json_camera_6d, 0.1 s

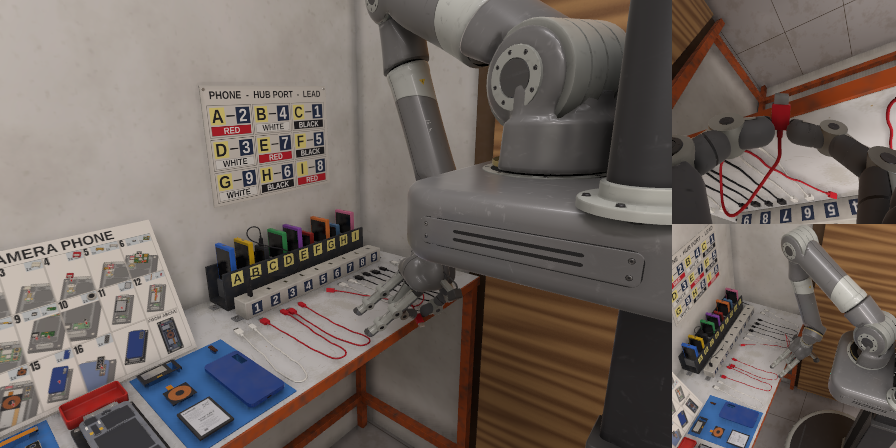R 179 202 916, -8 85 53, -95 10 -31, 9, tips 0 -20 157, 30 125 157, 0 12 159, -30 127 155. Base. Camera 1267, -4 -96 -27
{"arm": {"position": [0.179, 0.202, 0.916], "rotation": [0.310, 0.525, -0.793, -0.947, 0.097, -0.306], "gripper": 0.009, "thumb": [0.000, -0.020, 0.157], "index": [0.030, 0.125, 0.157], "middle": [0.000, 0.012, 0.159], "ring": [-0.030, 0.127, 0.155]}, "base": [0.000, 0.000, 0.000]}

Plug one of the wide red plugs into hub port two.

{"arm": {"position": [0.180, 0.218, 0.917], "rotation": [0.363, 0.610, -0.704, -0.913, 0.082, -0.400], "gripper": 0.000, "thumb": [0.000, -0.017, 0.156], "index": [0.030, 0.128, 0.154], "middle": [0.000, 0.008, 0.157], "ring": [-0.030, 0.128, 0.154]}, "base": [0.000, 0.000, 0.000]}
